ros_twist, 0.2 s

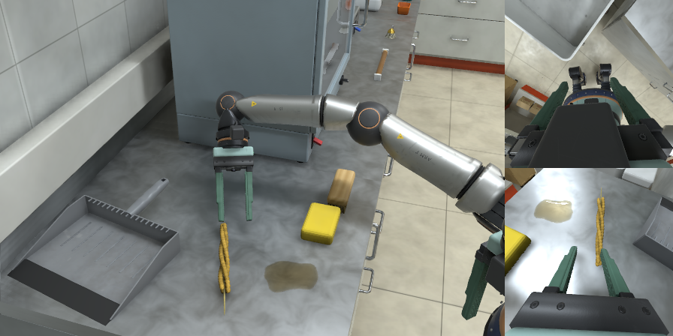R 453 -533 44, 29 64 -71, 91 -40 0, 44. L 348 -6 196, 0 0 -100, 0 -100 0, 80. Camera 814 246 736, -38 -74 -56, -89 46 0

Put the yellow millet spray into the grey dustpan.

right_twist: {linear: {x: 0.000, y: 0.000, z: 0.000}, angular: {x: 0.00, y: 0.00, z: 0.00}}
right_gripper: {position: 0.044}
left_twist: {linear: {x: 0.000, y: 0.000, z: 0.000}, angular: {x: 0.00, y: 0.00, z: 0.00}}
left_gripper: {position: 0.080}
